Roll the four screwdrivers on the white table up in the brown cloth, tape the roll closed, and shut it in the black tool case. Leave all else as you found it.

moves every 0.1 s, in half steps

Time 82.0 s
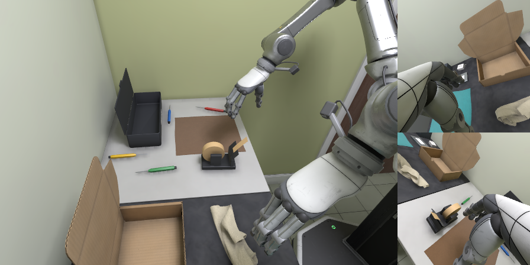C540 R546618422500600500411500455104t509490633i525612635m507613635r489613631e634523469 L543595303500600500589500546104t509510633i525388635m506387635r489387631e623548249

R504498499 L504498499
R504492499 L504492499
R502480499e494484500 L504480499e497484503
R502464499e494468500 L504464499e497468503
R504450499e496458501 L504450499e499458503
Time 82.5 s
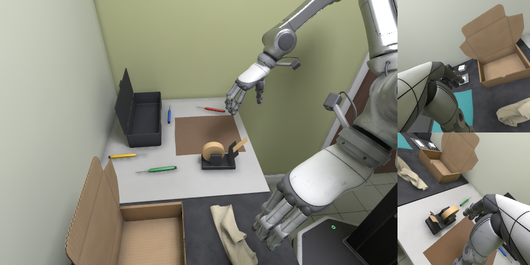C540 R546613422500600500411500455104t509490633i525612635m507613635r489613631e634519469 L543589303500600500589500546104t509510633i525388635m506387635r489387631e623544249

R504446501e500458500 L504448499e499456503
R503450501e496458499 L502452499e497458503
R502456499e494460500 L502456499e497460503
R502458499e494462500 L502458499e497462503
R504462499e492464501 L504462499e498466501
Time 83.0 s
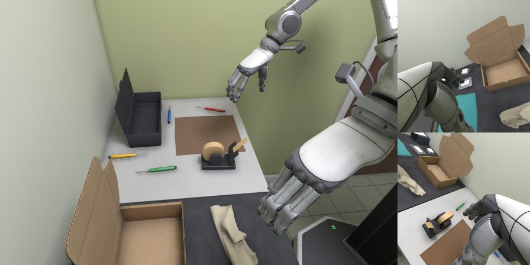C540 R546600422500600500411500455104t509490633i525612635m507613635r489613631e635508469 L543577303500600500589500546104t509510633i525388635m506387635r489387631e623533249

R504474499e486468502 L504474499e496472499
hold
hold
hold
hold
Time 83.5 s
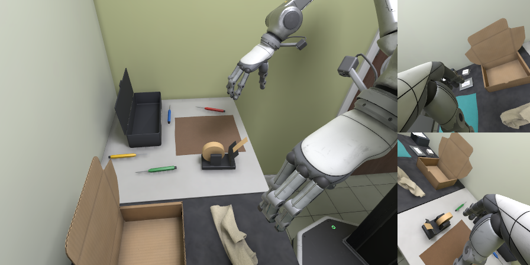C540 R546599422500600500411500455104t509490633i525612635m507613635r489613631e633504469 L543575303500600500589500546104t509510633i525388635m506387635r489387631e623529249

hold
R504496499
R499496490499498503500
R490496474494494506500
R479494454489488512500e473526519
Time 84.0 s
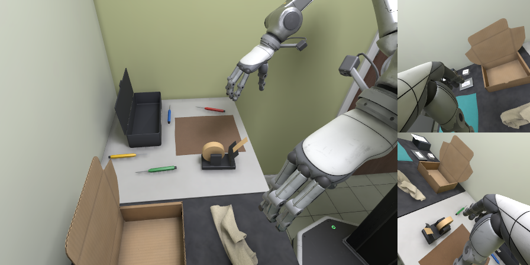C540 R544598418497600497413496452104t509490633i525612635m507613635r489613631e632505470 L543575303500600500589500546104t509510633i525388635m506387635r489387631e623529249

R469492436483486518500e463536522
R463488417480484523500e452548528
R457480405478484528500e443562531
R452474398474486531500e435572532
R451470394473488534500e426588530
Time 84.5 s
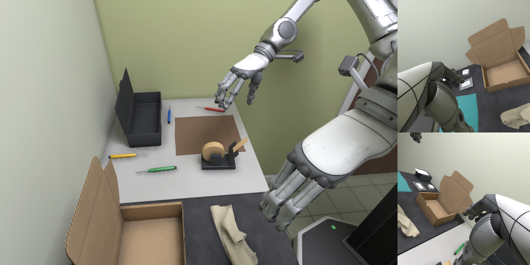C540 R531594394477594476424467444104t509490633i525612635m507613635r489613631e620518477 L543575303500600500589500546104t509510633i525388635m506387635r489387631e623529249

R452468396475494533500e418600524
R455468399478500530500e413610515
R461474403483504526500
R467484410488506521500
R477498415494510513500e406620476
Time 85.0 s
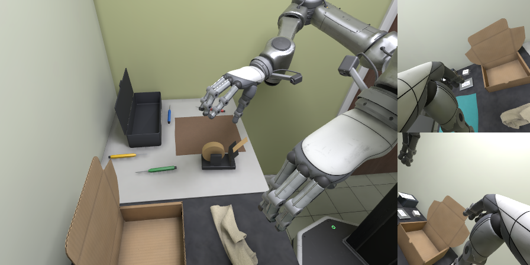C540 R520588370458583462434444451104t509490633i525612635m507613635r489613631e598545479 L543575303500600500589500546104t509510633i525388635m506387635r489387631e623529249

R488510422499512504500e410618462
R500522427504512499500e415620452
R512530431508512493500e418612436
R523534434511510488500e429600430
R530532438515508487500e435590422
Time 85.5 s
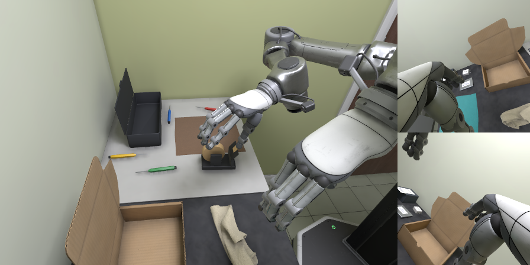C540 R521595350459587472426450455104t509490633i525612635m506613635r489613631e576573465 L543575303500600500589500546104t509510633i525388635m506387635r489387631e623528249

R537532444515508487500e444580417
R539526452515506487500e454566422 L504498499
R539520458515502487500e462550428
R538518467513500489500e472540438
R533512473512500492500e478534444
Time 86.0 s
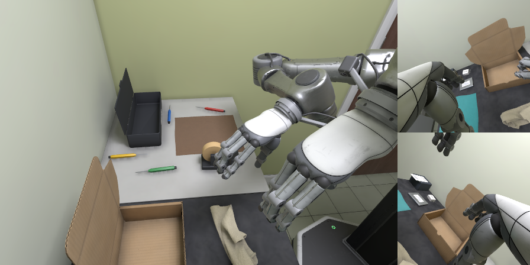C540 R531603339468594485419465452104t509490633i525612635m506613635r489613631e565590445 L543575303500600500589500546104t509510633i525388635m506387635r489387631e623529249

R526508481509500495500e485522459
R517502488505500496500e490510476
R509500495e496506489
R504498499502500499500
hold
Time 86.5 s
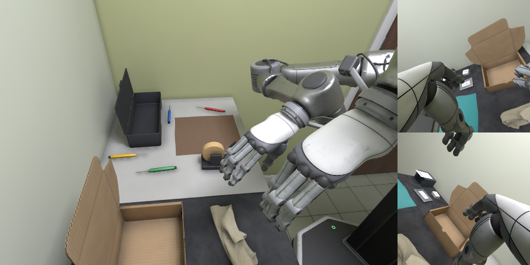C540 R533604337471595489419469451104t509490633i525612635m506613635r489613631e563593440 L543575303500600500589500546104t509510633i525388635m506387635r489387631e623529249

hold
R504498499
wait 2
R506496498
hold
R506496498
hold
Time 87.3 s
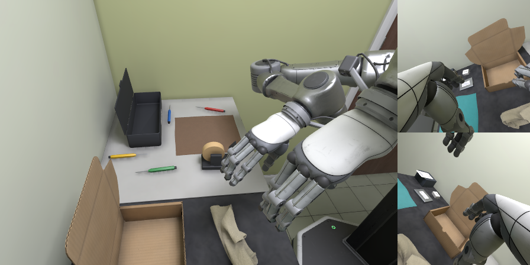C540 R534603337471595488419469451104t509490633i525612635m506613635r489613631e563593439 L543575303500600500589500546104t509510633i525388635m506387635r489387631e623529249

hold
Re501512496
Re507548481
Re513582462
Re519596448
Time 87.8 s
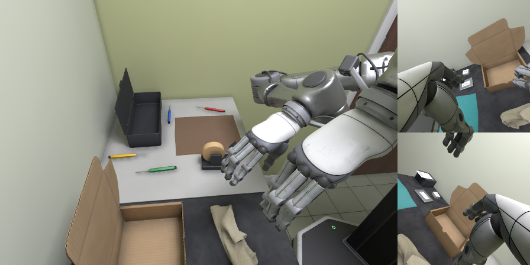C540 R534603337471595488419469451104t509490633i525612635m506613635r489613631e564602435 L543575303500600500589500546104t509510633i525388635m506387635r489387631e623528249

Re522598438
R502498499e526594431
Re530588423
Re533580418
Re535572413
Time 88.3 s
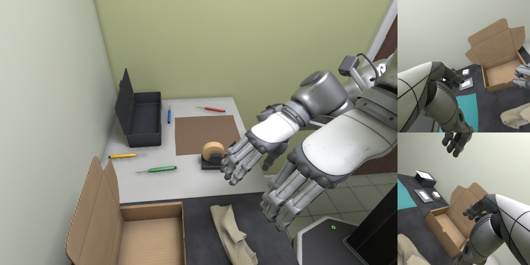C540 R534603337471595488419469451104t509490633i525612635m506613635r489613631e572626417 L543575303500600500589500546104t509510633i525388635m506387635r489387631e623529249

Re538564410
Re540554407
Re532538424
R504498499
hold
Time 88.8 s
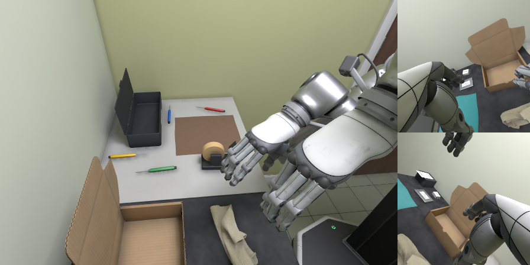C540 R534604337471595488419469451104t509490633i525612635m506613635r489613631e581638398 L543575303500600500589500546104t509510633i525388635m506387635r489387631e623528249

hold
hold
hold
B502499496
B505496487
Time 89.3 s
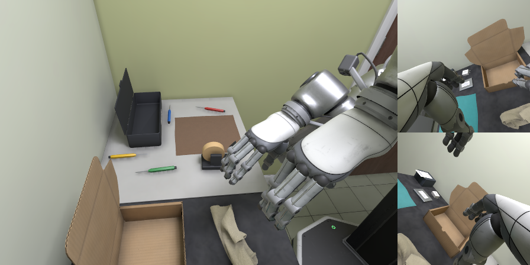C540 R534603338470595489418469452104t509490633i525612635m507613635r489613631e581638398 L542575304500600500589500545104t509510633i525388635m506387635r489387631e622529249

B510492475
B514488463
B519485453
B522482444
B525480436
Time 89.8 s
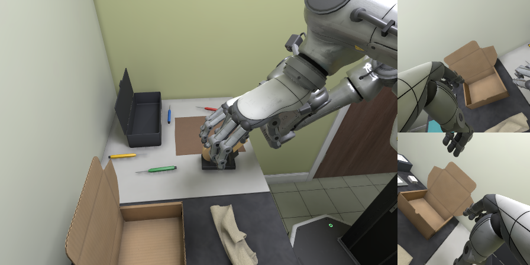C540 R520604368469595494411469466104t509490633i525612635m507613635r489613631e578638417 L523575333500600500596500530104t509510633i525388635m506387635r489387631e597529264

B527477430
B529475425
B529475422
B529475422
B529475423
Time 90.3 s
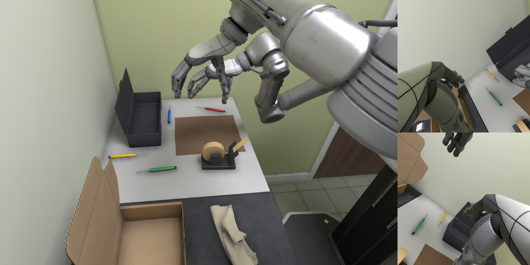C540 R511604418469595502405469490104t509490633i525612635m506613635r489613631e580638453 L505575383500600500600500504104t509510633i525388635m506387635r489387631e555528300

B528476427
B526478432
B523481440
B520483448
B517486457
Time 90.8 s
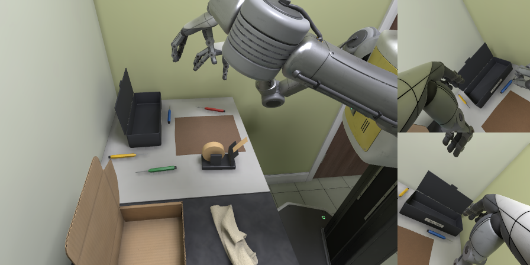C540 R515604468470595510406469514104t509490633i525612635m506613635r489613631e589638483 L501575436500600500598500478104t509510633i525388635m506387635r489387631e529528340

B513490468
B508494480
hold
hold
hold
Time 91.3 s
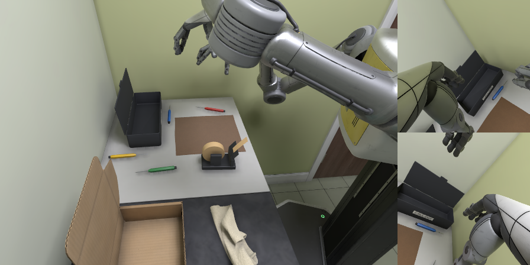C540 R518603477470595511407469519104t509490633i525612635m506613635r489613631e593638490 L501575446500600500596500474104t509510633i525388635m506387635r489387631e524528352

hold
hold
hold
Ri499500500m500493500r500498500
R503496495i496500500m499472494r499479500 L503496495
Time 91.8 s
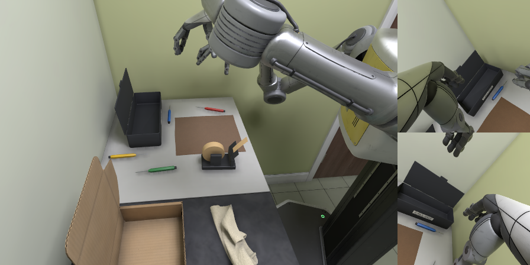C540 R517604477471595511407469519104t509490633i524612635m506609635r489612631e593638490 L501575446500600500596500474104t509510633i525388635m506387635r489387631e524529352

Ri493500500m499446474r499445485
Ri493500499m500444451r500437458
Rm501465457r501454444
Rm501488475r502483456
Rm501497492
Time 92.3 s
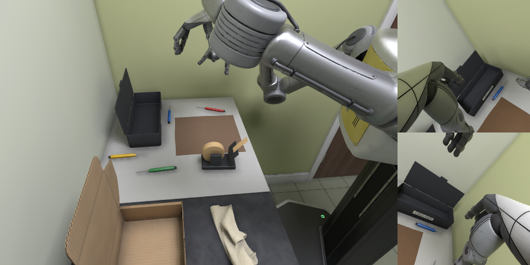C540 R517603477471595511407469519072t509490633i517608636m506548586r489543575e593638490 L501575446500600500596500474104t509510633i525388635m506387635r489387631e524528352

Rm500499494r501500493
R499506496t501504501i500501500 Lt500498500i500502500m500502500r500502500
R486544490498494494500t501507501i499498500 Lt501495501i500505501m500505500r500505500
R472584484498488486500t502510501i500494500 Lt501492500i500508500m500508500r500508500
R453600486496484482500t502510500i500491500 Lt502491500i500509500m500510500r500510500
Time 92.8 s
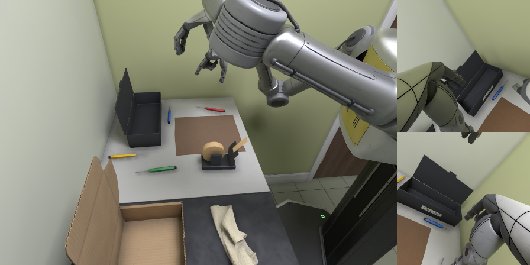C540 R513616475477597509404476514060t510499634i516603636m506547581r490543571e597641489 L501575446500600500596500474093t510503634i525395636m506394635r489393631e524528352

R438598490494484483500t500507501i500493501m500500499r500500499 Lt502490500i500510500m500511500r500511500
R423588495495484485500t500498500i500502500r499500500 Lt502490500i500510500m500511500r500511500
R412576501495484485500t500499499i500500499 Lt502489500i500511500m500511500r500511500
R404564508495484485500t500502500i500499500 Lt502489500i500511500m500511500r500511500
R399558512496484487500t500518500i500483501m500500498r500501498 Lt502489500i500511500m500511500r500511500
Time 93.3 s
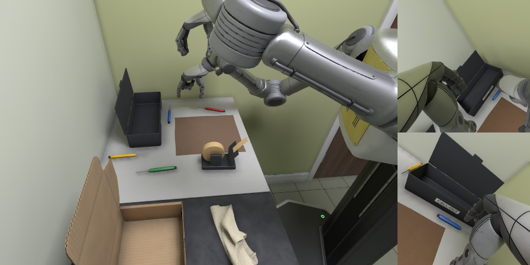C540 R491638475493600502400493499054t511503634i516599636m506547580r489543571e592639487 L501575446500600500596500474060t512487634i525411636m506411635r489411631e524528352

R397554512496486487500t500499500i500501500m500500501r501500500 Lt502489500i500511500m500511500r500511500
R403550512496488489500t499501500i500499500m500500501 Lt502490500i500511500m500511500r500511500
R439528507498492494500t499493499i500508498r500500501 Lt501491501i500505500m500505500r500505500
Lt500498500i500505500m500505500r500505500
R501496497i500502499 Lt500498500i500503500m500503500r500503500
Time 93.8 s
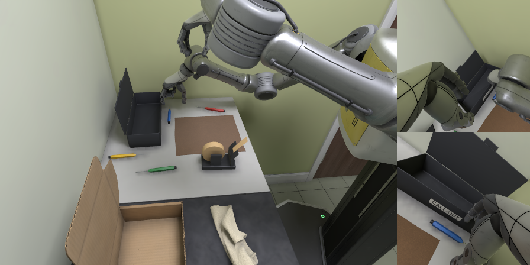C540 R475647477501600500400501492052t511504634i516598635m506547580r489543571e580629485 L501575446500600500596500474036t514476634i525423636m506423635r489423631e524528352

R504496499501500502500 Lt500498500m500501500
Lt501489498i500506499m500503499
Lt500499500i500501500m500501500
R497500499 L501500496t500501500i500499500
L503498495
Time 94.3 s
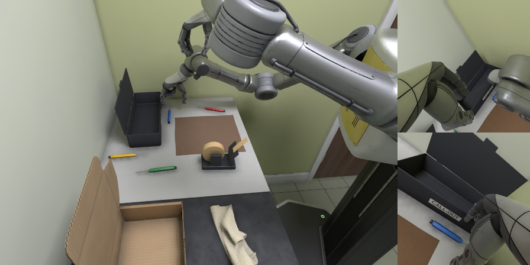C540 R474647477500600500400500492053t511504634i516599635m506547580r489544571e580629485 L501575446500600500596500474031t515473634i525426635m506425635r489425631e524528352

hold
hold
hold
R506516492
R510536486
R511546488
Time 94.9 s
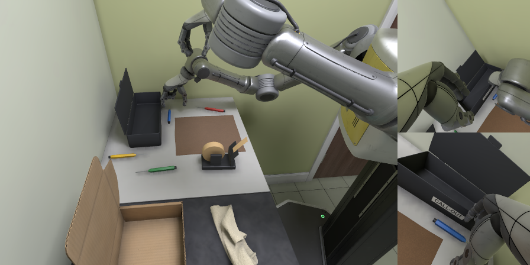C540 R475651476500600500400500492053t511504634i516599635m506547580r489544571e582631485 L501575446500600500596500474032t515473634i525425635m506425635r489425631e524528352

R506544494
R503540497
R501532497
R501524497
R506516498
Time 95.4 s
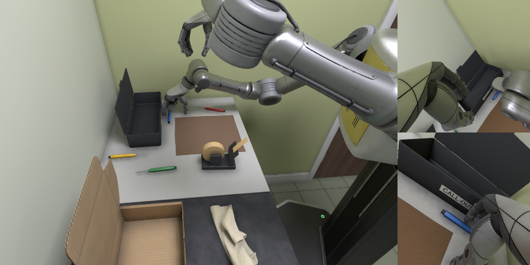C540 R476661475500600500400500492053t511504634i516599635m506547580r489544571e585635483 L501575446500600500596500474032t515473634i525425635m506425635r489425631e524528352

R513506500
R521504500t500499500
R523504501
R521504502
R515504500t500498500
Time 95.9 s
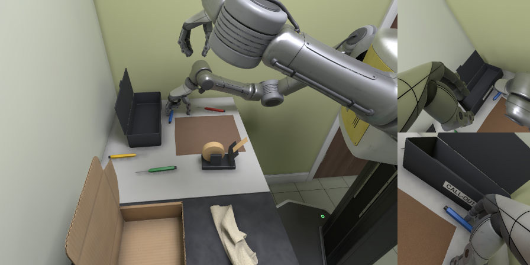C540 R480662475500600500400500492052t511505634i516599635m506547580r489544571e588637484 L501575446500600500596500474032t515473634i525425635m506425635r489425631e524528352

Ri500499501
Rt500497500
hold
Rt500501500i500498500
R504500499t501505499i500495500
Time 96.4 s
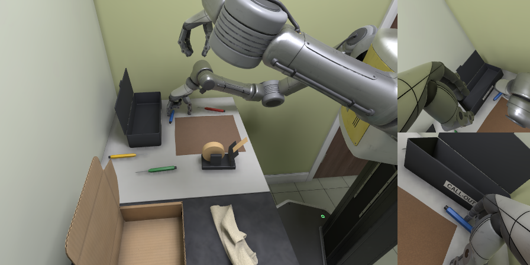C540 R480662475500600500400500492054t511503634i516599636m506547580r489544571e589638484 L501575446500600500596500474032t515473634i525425635m506425635r489425631e524528352

Rt502509495i500492496
R502498499t502511492i500489493
Rt503511490i501488491
R499488498t502510492i500490491
R496480499t502510496i501490495
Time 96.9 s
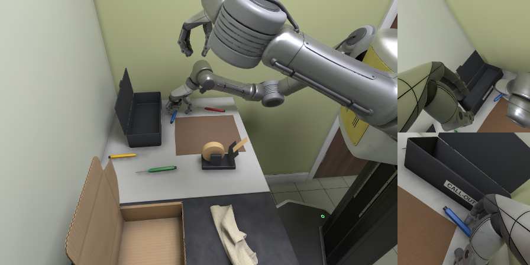C540 R480661475500600500400500492031t514519624i517584626m506547580r489544571e588638484 L501575446500600500596500474032t515473634i525425635m506425635r489425631e524528352

R493476498i501490498
R493480498500502500500i501494500
R494482500501506502500t501502500i501494500
R494482500501508504500t500503500
R494484500502510506500t501505500
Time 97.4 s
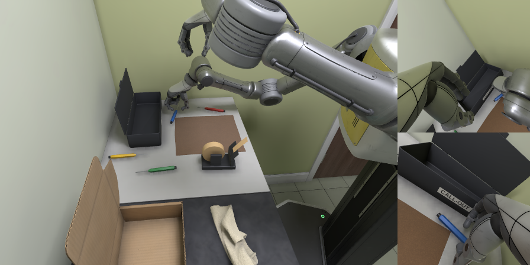C540 R478656476499600500400499495018t516526622i518573624m506547580r489544571e586636484 L501575446500600500596500474032t515473634i525425635m506425635r489425631e524528352

R492488501500512506500t500501499i501494498m500500499
R492490501500514506500t500510497i502486495m500500497r500500497
R494490500500518506500t500501500i500499500m500501500r500500501
R494492500502518508500i499505502m500500501r500500501
R492492502502518508500
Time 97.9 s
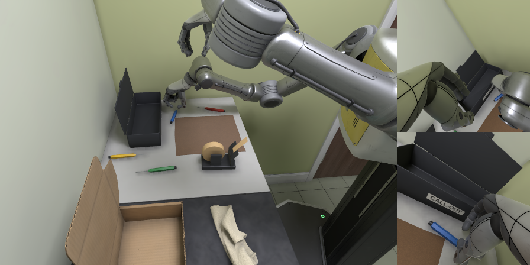C540 R475654476493600501401493510011t516531622i519568623m507547579r489543571e586637480 L501575446500600500596500474032t515473634i525425635m506425635r489425631e524528352

R492494502501518508500
R494494500501516508500
R497494499502510506500
hold
R502498499
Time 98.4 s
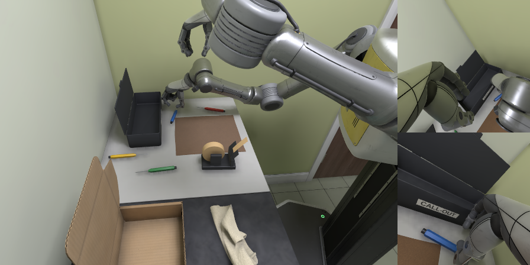C540 R474653477488599502403488521014t516530622i518572624m507547580r489544571e586638478 L501575446500600500596500474032t515473634i525425635m506425635r489425631e524528352

hold
hold
hold
R503498497
hold
R504498499
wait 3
R503524501497504490500
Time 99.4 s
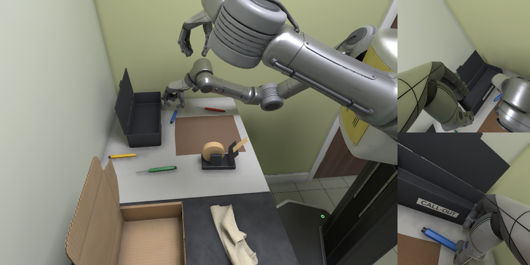C540 R474653477488599502403488521014t516530622i518572624m507547580r489544571e586639478 L501575446500600500596500474032t515473634i525425635m506425635r489425631e524528352

R506552504496504482500
R505554503498502486500
R504540501
R504520499
hold
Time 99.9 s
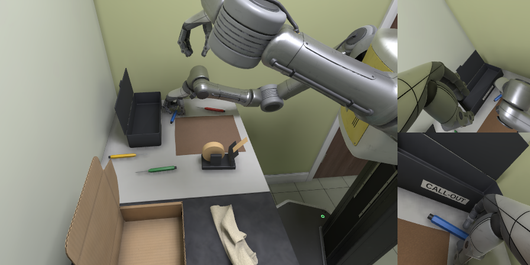C540 R475664478497600501403497523014t516530622i518572624m507547580r489544571e586639476 L501575446500600500596500474032t515473634i525425635m506425635r489425631e524528352

R501500497
hold
Rt500502500i500498500
Rt501505500i501495500
hold
Rt501505500i501495500
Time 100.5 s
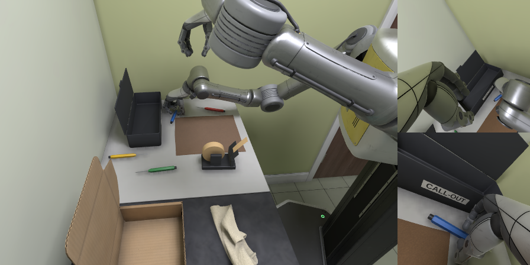C540 R475664478497600501403497523010t517532622i518569624m507547580r489544571e586639476 L501575446500600500596500474032t515473634i525425635m506425635r489425631e524528352

Rt501504500i500495500
Rt501504500i500495500
Rt501504500i500495500
Rt500501499i500499499
Rt500504499i500496498m500500499r500500498
Rt500507497i501493496m500500496r500500497
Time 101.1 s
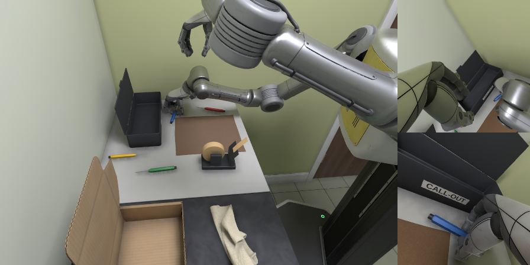C540 R475664478497600501403497523003t517537622i519564623m507547580r489544571e586639476 L501575446500600500596500474032t515473634i525425635m506425635r489425631e524528352

Rt500507498r500500497
Rt500507498m500500496r500500497
R502498499t500507498m500500497r500500497
Rt500507498m500500497r500500497
Rt500507498m500500497r500501497
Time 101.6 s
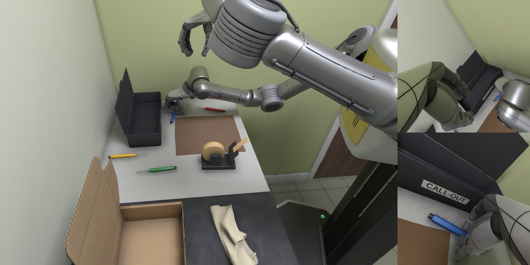C540 R475664478497600501403497523002t518538622i519564623m507547574r489544566e586639476 L501575446500600500596500474032t515473634i525425635m506425635r489425631e524528352

R503494497
R508476493t500507498m500500497r500501497
R516458484500498500500
R537460459500492500500t500507498i501493498m500500497r500501497
R558476433499486498500t500507498m500501498
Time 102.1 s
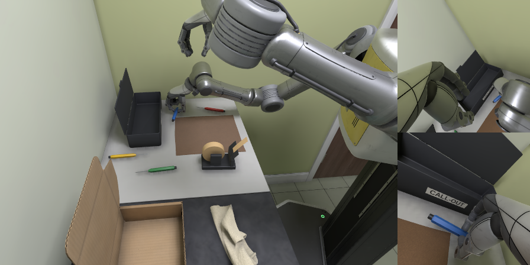C540 R477659476497600501402497522001t518538622i519564623m507547570r489545562e587640476 L501575446500600500596500474032t515473634i525425635m506425635r489425631e524528352

R576488415499482496500t500506498r500501498
R583494406499480496500t500504498i501496498m500501500r500501500
R585496405499480496500t500504499m500500502r500500502e540526502
R578498410501480496500e536516514
R565506427499484496500e528514502
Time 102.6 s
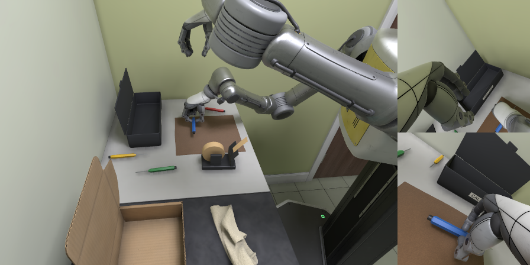C540 R498657453498600501400498505002t518537622i519564623m507548570r489546562e599649474 L501575446500600500596500474032t515473634i525425635m506425635r489425631e524528352

R548514447499488496500t500505498m500500502r500499502
R526524471t500504499i500495499
R510530486t500505498m500500501r500499500
R503520495497498499500t500506498i501494498m500501499r500501498
R504508499t501508498i502492497m500501498
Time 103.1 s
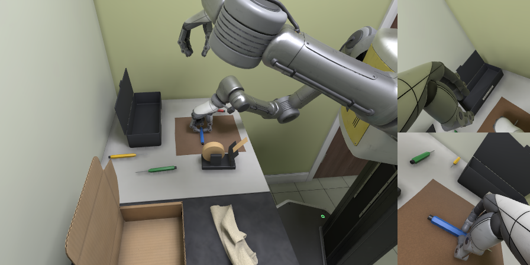C540 R507662443500600500400500497000t518539622i519563624m507548571r489545563e604652473 L501575446500600500596500474032t515473634i525425635m506425635r489425631e524528352

R502500499499500498500t501508497m500501497r500501498
R502498499t500508497i501492496
hold
hold
hold
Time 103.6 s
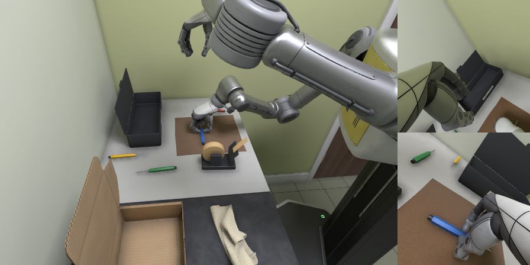C540 R507663443501600499400501497001t518539622i519562624m507549568r489546561e604652473 L501575446500600500596500474032t515473634i525425635m506425635r489425631e524528352

R502496499t500506498i501494497r500501499
R502494499t500502499i500498499r500500499
R501492497t500499500i500501500r500499500
R501492497r500499501
R502490499501500502500t500499500i500501500r500500501
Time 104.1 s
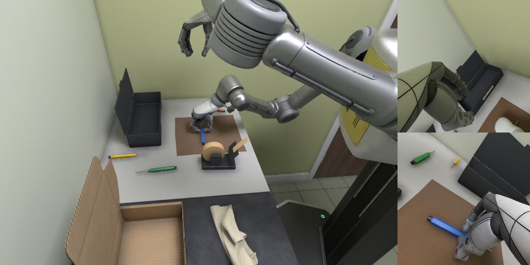C540 R507662443501600500400501497002t518538622i519563624m507549568r489545561e604652473 L501575446500600500596500474032t515473634i525425635m506425635r489425631e524528352

R502486499t500499500i500502500
R502478499t499496500i499504500m500499504r500499503
R499472498t499493500i499507500m500500506r500499506
R499480498t499492500i499508500m500500506r500499506
R501490497t499494500i499506500m500500506r500499506
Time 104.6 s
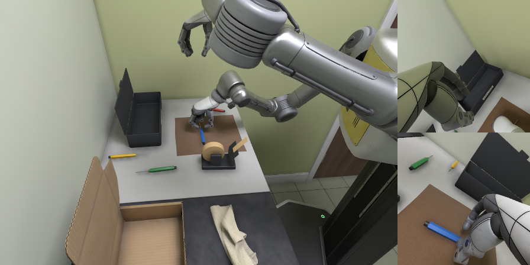C540 R507657444500600500400500497011t517531622i518570624m507548574r489545567e602651473 L501575446500600500596500474032t515473634i525425635m506425635r489425631e524528352

Rm500499505r500499504
Rm500499505r500499503
R498498494500496500500
R479498469503474503500
R460496441506450504500
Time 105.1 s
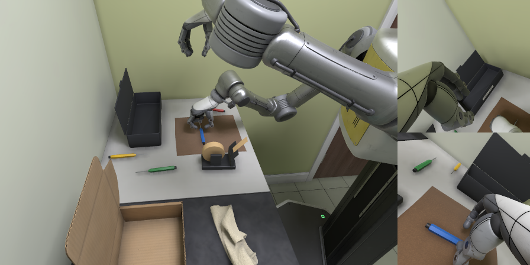C540 R505657441499600500401499489016t516528622i517573624m507547580r489543571e600650473 L501575446500600500596500474032t515473634i525425635m506425635r489425631e524528352

R452494429506440506500
R450494428504438507500
R450494428504436507500
R451492427505436509500
R451492427505436509500
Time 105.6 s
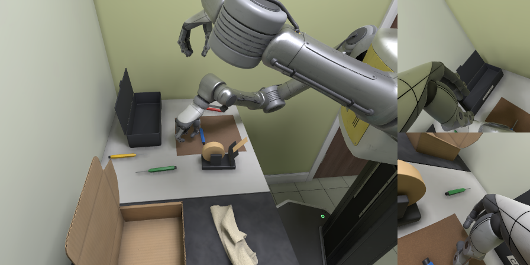C540 R491656422492600504423497437016t516528622i517573624m507547580r489543571e585639475 L501575446500600500596500474032t515473634i525425635m506425635r489425631e524528352

R451494427504436507500
R450494428502438508500
R450492428502438508500e421418477
R451492427505436509500e419408463
R450492430505436509500
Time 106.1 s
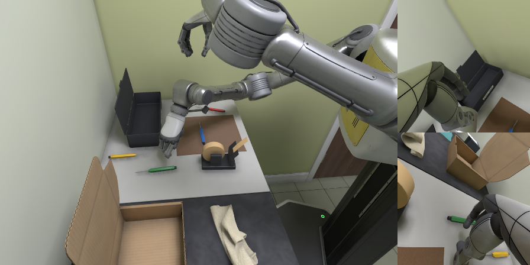C540 R477655403484599502471498404016t516528622i517573624m507547580r489543571e565619469 L501575446500600500596500474032t515473634i525425635m506425635r489425631e524528352

R450492430504438507500
R453492433504442507500
R473492456502464506500
hold
R503496501501498502500
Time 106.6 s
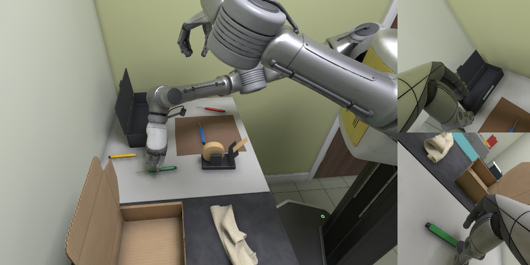C540 R468654389480598498510500401016t516528622i517573624m507547580r489543571e553601448 L501575445500600500596500474032t515473634i525425635m506425635r489425631e524528352

hold
hold
hold
hold
R505498503e496492501
